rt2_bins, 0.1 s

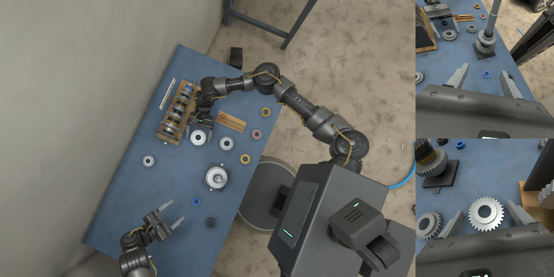R 568 -126 22, -16 75 -64, 98 21 0, 96. L 512 203 208, -38 -66 -64, -87 50 0, 69. Camera 467 -16 1231, 5 -10 -99, -91 -41 0

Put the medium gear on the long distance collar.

0 128 128 128 128 128 128 33 128 128 128 128 128 128 94
